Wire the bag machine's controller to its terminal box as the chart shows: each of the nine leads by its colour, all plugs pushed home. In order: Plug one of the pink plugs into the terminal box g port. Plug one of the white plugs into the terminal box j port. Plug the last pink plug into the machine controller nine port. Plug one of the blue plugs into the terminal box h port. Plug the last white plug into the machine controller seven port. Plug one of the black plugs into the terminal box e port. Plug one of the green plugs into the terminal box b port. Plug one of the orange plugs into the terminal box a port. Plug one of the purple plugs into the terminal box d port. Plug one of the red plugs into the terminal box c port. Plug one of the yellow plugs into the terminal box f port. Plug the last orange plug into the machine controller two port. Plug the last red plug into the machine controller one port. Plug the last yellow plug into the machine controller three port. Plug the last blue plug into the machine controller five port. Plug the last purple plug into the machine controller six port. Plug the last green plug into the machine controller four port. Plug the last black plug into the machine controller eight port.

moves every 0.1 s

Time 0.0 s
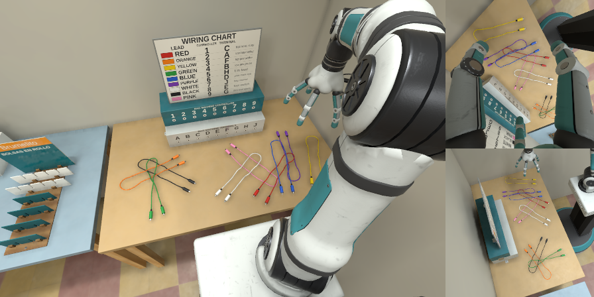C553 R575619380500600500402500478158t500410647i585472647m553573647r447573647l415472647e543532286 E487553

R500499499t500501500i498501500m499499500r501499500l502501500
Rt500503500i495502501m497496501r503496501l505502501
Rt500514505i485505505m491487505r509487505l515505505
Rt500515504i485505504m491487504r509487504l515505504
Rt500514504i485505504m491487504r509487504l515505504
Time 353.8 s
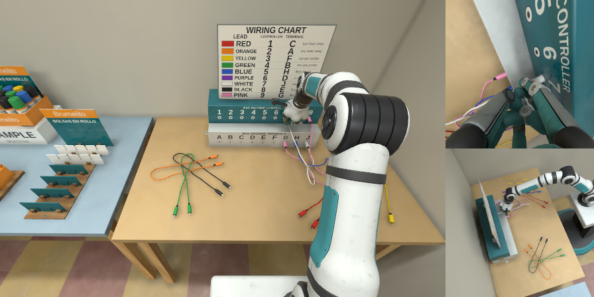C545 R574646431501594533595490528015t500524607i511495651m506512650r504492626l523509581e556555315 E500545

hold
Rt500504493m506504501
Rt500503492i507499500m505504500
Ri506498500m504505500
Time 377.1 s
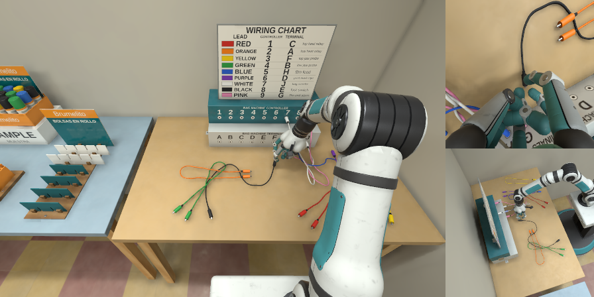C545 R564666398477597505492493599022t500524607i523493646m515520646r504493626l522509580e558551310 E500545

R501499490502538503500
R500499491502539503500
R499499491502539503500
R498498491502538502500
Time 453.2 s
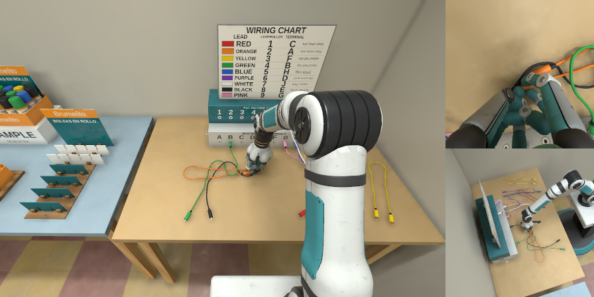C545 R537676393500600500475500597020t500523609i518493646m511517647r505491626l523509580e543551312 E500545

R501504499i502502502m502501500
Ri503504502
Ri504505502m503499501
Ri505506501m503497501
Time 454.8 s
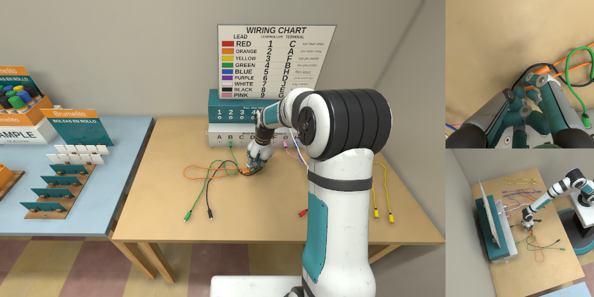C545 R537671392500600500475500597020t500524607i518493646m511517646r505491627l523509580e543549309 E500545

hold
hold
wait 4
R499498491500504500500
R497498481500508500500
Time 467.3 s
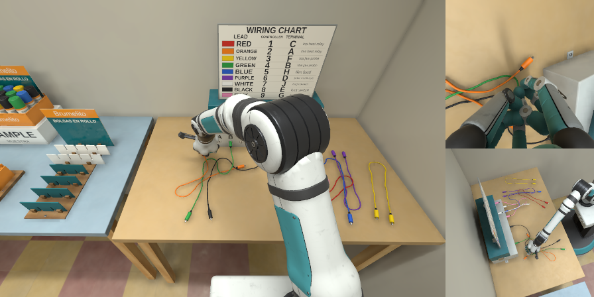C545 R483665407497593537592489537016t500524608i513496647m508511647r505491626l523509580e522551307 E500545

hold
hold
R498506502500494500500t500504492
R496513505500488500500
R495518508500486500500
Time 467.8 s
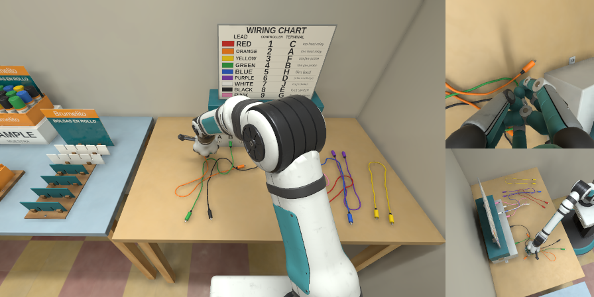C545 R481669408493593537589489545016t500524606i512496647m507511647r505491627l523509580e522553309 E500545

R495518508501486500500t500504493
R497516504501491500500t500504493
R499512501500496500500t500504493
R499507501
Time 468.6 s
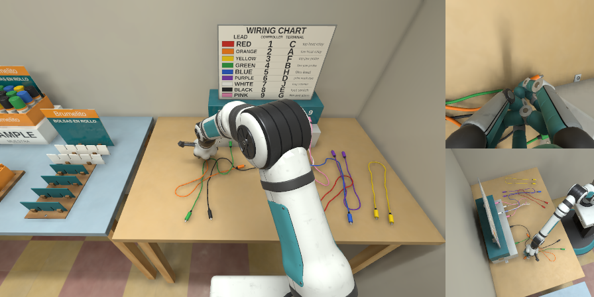C545 R479676412488593536581488557015t500524606i508497644m506511647r505491627l523509580e520558315 E500545

R501507500t500504494i508498505m501497499
Ri511498506m503496499
Ri505499502m501498499
Rt500504492i505500502m500499500
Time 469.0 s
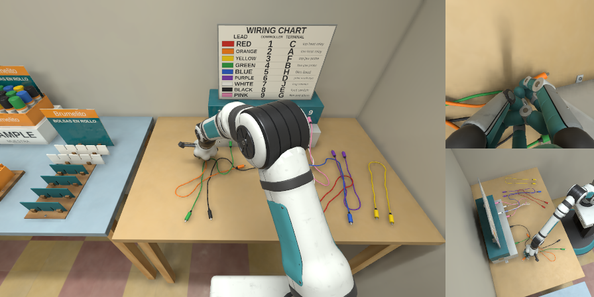C545 R479678412488593536581488557015t500524606i512496647m508509647r505491627l523509580e520559315 E500545

Ri504501502m499500500
Ri503502501
Rt500504493i502502501
R501499499t500504494i501503501m499500500
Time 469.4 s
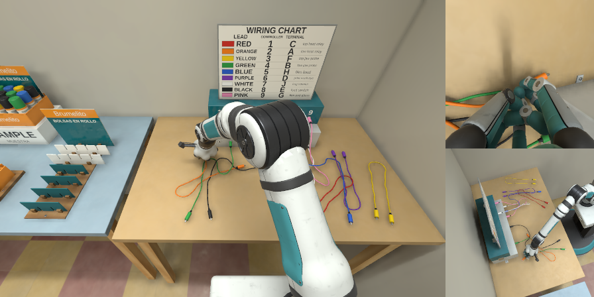C545 R479678412488593536581488557015t500524607i512496647m507510647r505491627l523509580e520559315 E500545

R501496498
R502492498500502500500i500503500
R504489497500503501500t500504492i499500499
R505487496500504500500t500503492m500499499
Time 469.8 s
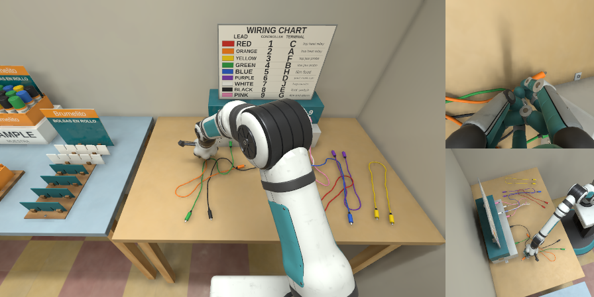C545 R480675411489593536583489555016t500524606i513498648m507511647r505491627l523509580e521557313 E500545

R505486497500504500500i499499499
R503489498500503500500t500504493
R502493499
R501497499500501500500t500504493
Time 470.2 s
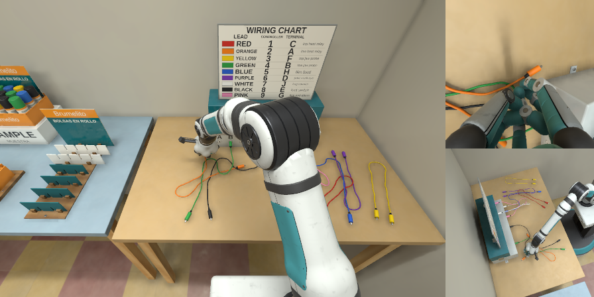C545 R481671410491593536585489551015t500524607i512496647m507510646r505491627l523509580e522555311 E500545

Rt500504493
Rt500504492
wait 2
Rt500504493
Rt500504493
Rt500504493
Rt500504493
Rt500504492
R500500500
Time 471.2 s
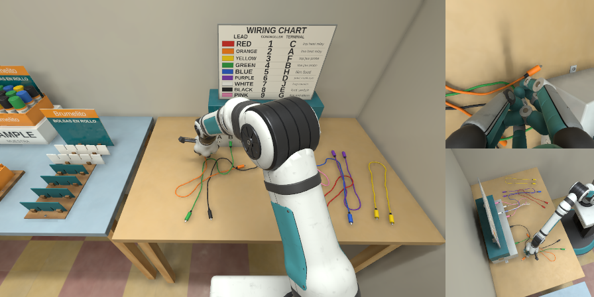C545 R481671411491593536585488551015t500524606i512496647m507510646r505491627l523509580e522555311 E500545

R496504505
R494509508t500504493
R495511506t500504493
R498510503t500504493
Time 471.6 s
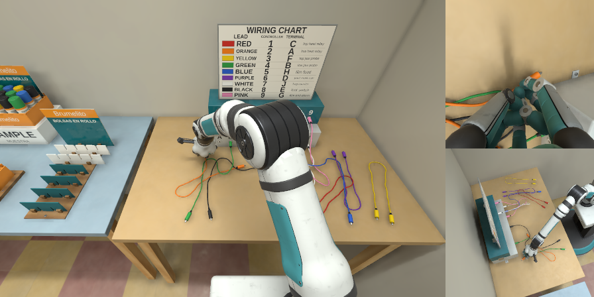C545 R479676413491593536585488551015t500524606i512496647m507510646r505491627l523509580e520559314 E500545

R500506501
R501503501t500504492i499500500
R501502501m501498500
R500502501i499502500m502497501
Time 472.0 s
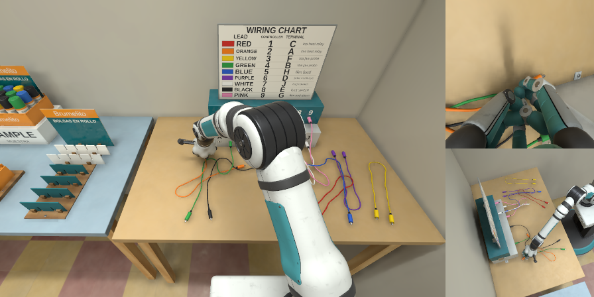C545 R478677414491593536585488551015t500524606i511496647m506511646r505491627l523509580e519560316 E500545

R500502500t500504493m502496501
R501503500t500504494i500503499m503496501
R501502499i500504499m504496500
Rm504497499
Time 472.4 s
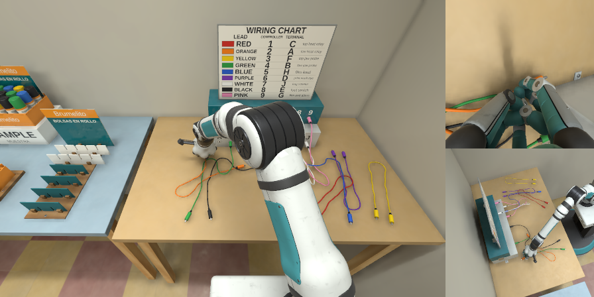C545 R478678415491593537585488551014t500524606i512495647m507509647r505491627l523509580e519560316 E500545

hold
hold
R500499499
R501496499
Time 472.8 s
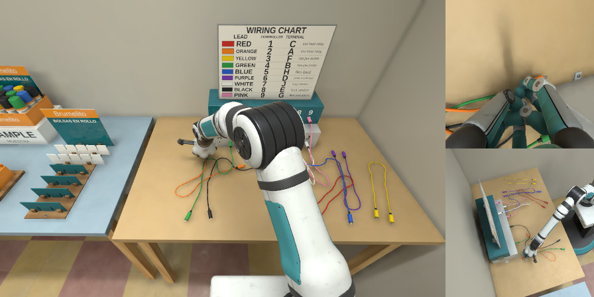C545 R478678414491593536585488551015t500524607i512496647m507510647r505491627l523509580e519560316 E500545

R502493498500501500500i499501500m499500500
R503489497500502500500
R504486495500503500500i497502498m497499498
R505487494500503500500t500503492i497502498m498498498
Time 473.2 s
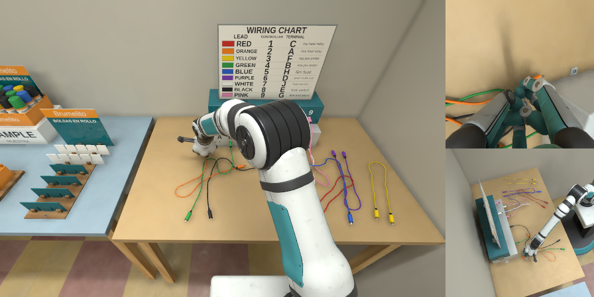C545 R480673413492593537587488548015t500524606i511496647m506511647r505491627l523509580e520558314 E500545

R504490495500502500500i497503497m499497497
R502493497m501496498
R501496499500501500500
hold
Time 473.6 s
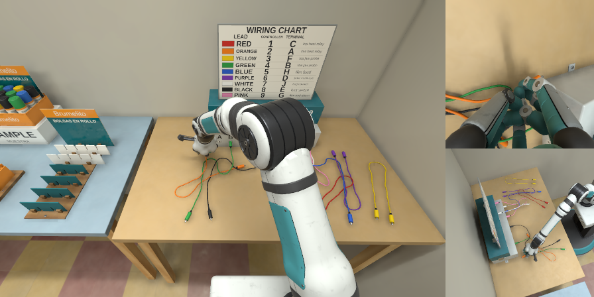C545 R480671412493593537588488546015t500524607i511496646m505511646r505491626l523509580e521556312 E500545

hold
hold
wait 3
R507498498500504500500
R512497497500508500500
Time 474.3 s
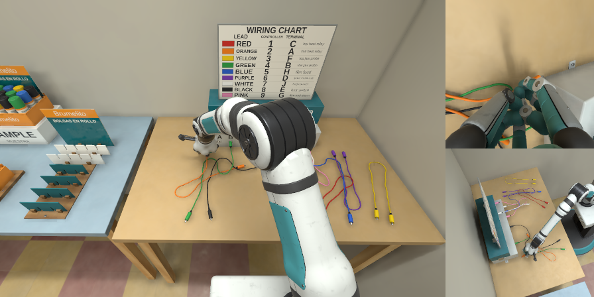C545 R482671412495593537590488543015t500524607i511496646m505511646r505491627l523509580e521556312 E500545

R515496496500510500500
R516497496500511500500
R517497496499512500500
R517497497499512500500
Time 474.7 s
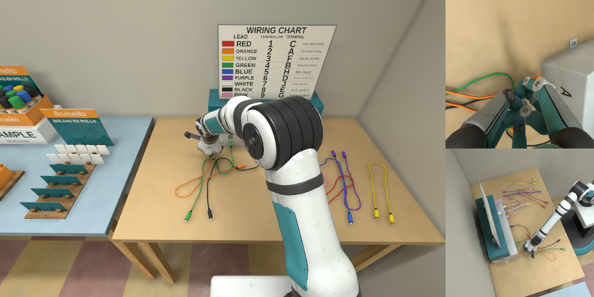C545 R488670411500593537595489529015t500524605i511496646m505511646r505491627l523509580e523554311 E500545

R517497499500512500500
R516498502500511500500
R511499506499507500500
R505500509
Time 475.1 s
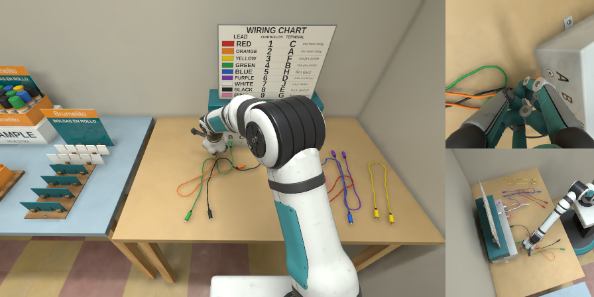C545 R494670413505593535598489514015t500524606i511496646m505511646r505491627l523509580e524555311 E500545

R501499506
R501499501501500500500
hold
hold
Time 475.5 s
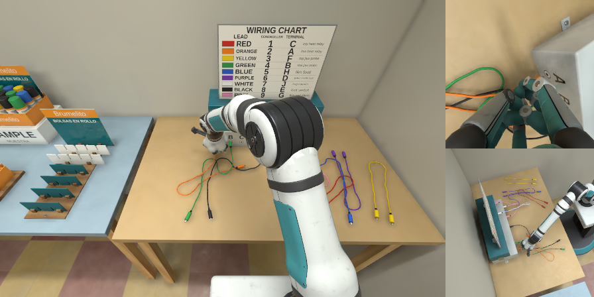C545 R494670414505593536598489514015t500524606i511496646m505511646r505491627l523509580e524555312 E500545

hold
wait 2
R501498502500498500500
R502497504500497500500
R502498502500498500500
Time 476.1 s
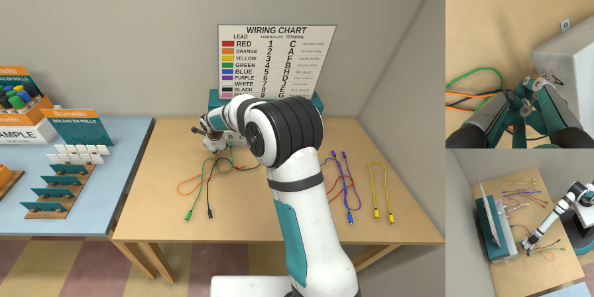C545 R494670415505593536598489517015t500524605i511496646m505511646r505491627l523509580e524556313 E500545

hold
R501499499
hold
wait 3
R501498501
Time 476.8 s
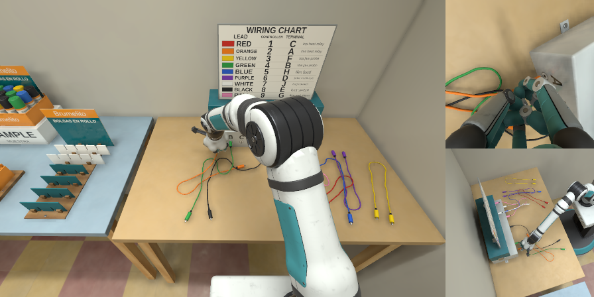C545 R494670415505593536598489517015t500524605i511496646m505511646r505491627l523509580e524556313 E500545

R501498503
hold
hold
hold
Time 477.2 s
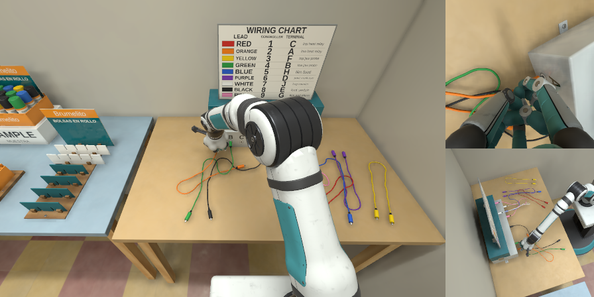C545 R495669416505593536598489517015t500524606i510495646m505511645r505491627l523509580e524556313 E500545

hold
hold
hold
hold
hold
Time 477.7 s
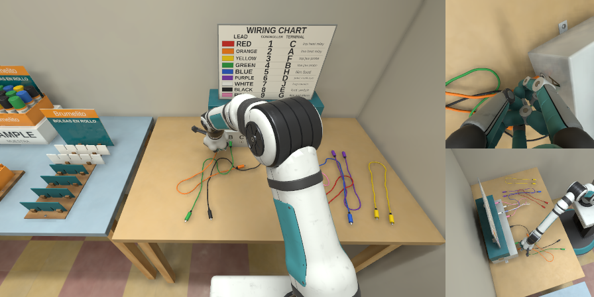C545 R495669416505593536598489517014t500524606i510495645m505510645r505491627l523509580e524556313 E500545

R500497498
R499496497
R499496497
hold
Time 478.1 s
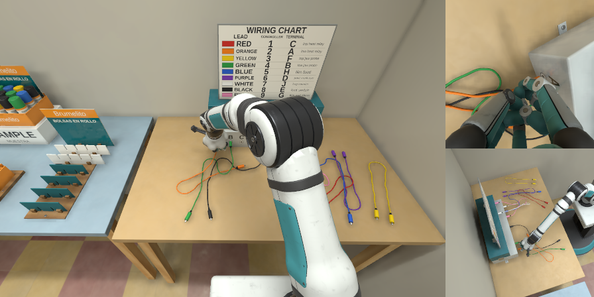C545 R494668415505593536598489517014t500524605i510495645m505510645r505491627l523509580e524556313 E500545

hold
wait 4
R501500499501499500500
R500501498502498500500
hold
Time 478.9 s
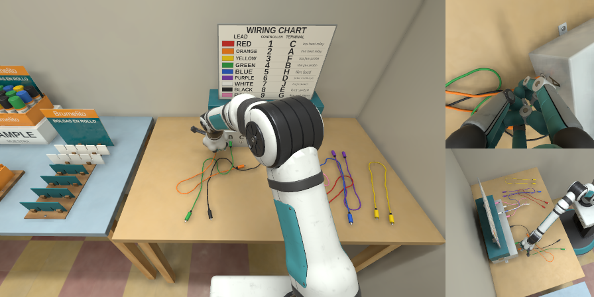C545 R494669415504593537598488518015t500524605i511495646m505511646r505491627l523509580e524555312 E500545

hold
hold
hold
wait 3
R501499501
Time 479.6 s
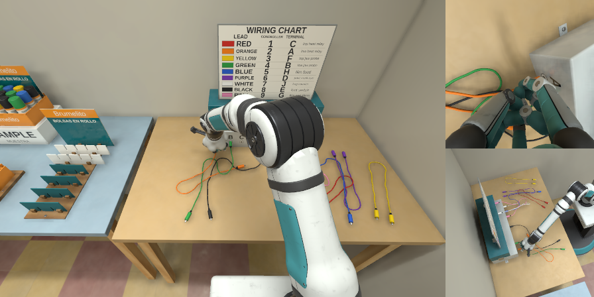C545 R494669415504593537598488519015t500524605i511495646m505511646r505491627l523509580e524555312 E500545

R501498502
hold
hold
hold
hold
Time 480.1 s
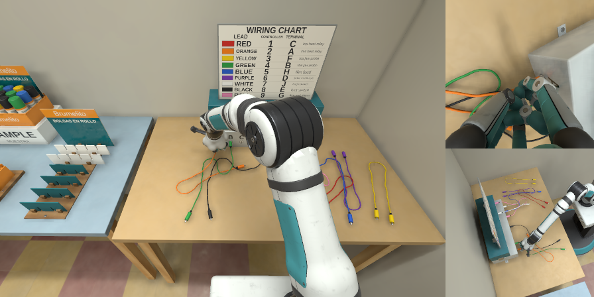C545 R494669416504593537598488519015t500524605i511495646m505511646r505491627l523509580e524556313 E500545

hold
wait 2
R502499500498499500500
R504499501496498501500
R505499501495499501500
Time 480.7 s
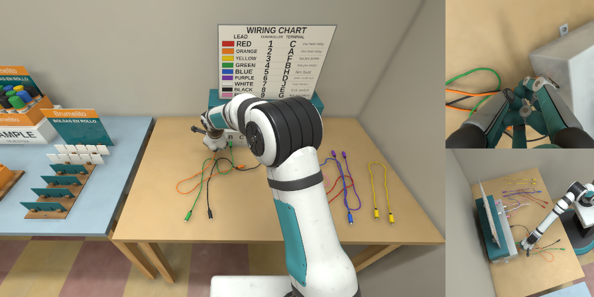C545 R494669416503594535597489520015t500524606i510495646m505511645r505491627l523509580e524556314 E500545

R504498501495499501500
R504499500494498500500t500504493i502502502m503499502
R504499500495498500500t500504493i503503502m505498502
R503499500497499501500i503505502m506496501
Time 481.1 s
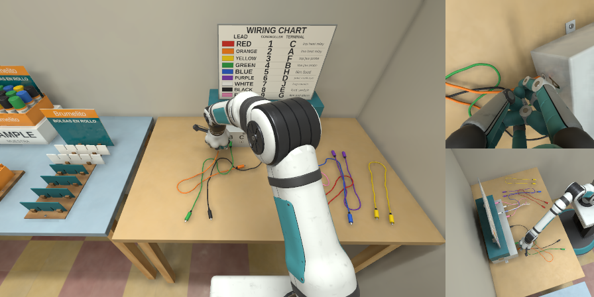C545 R496669416502596527597491523015t500524605i511495647m506511647r505491627l523509580e525558316 E500545

R502498500t500504493i503506501m506496501
R501498500500500500500t500504493i502507500m506495500
Rt500504494i501509499
R501499500
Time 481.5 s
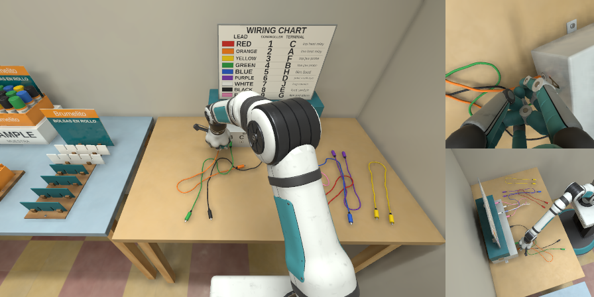C545 R496669416502597526597492524015t500524606i513495648m508510648r505491627l523509580e525558316 E500545

hold
hold
hold
R501499501
R501499502
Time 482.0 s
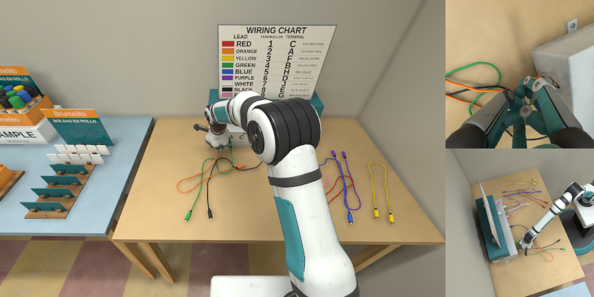C545 R496669416502597525597492524016t500524607i513495648m508511648r505491627l523509580e525559316 E500545

R502499503
R502499504i497502497m499499498
R501499504t500503492i499502498
R501499504i500503498m501499498
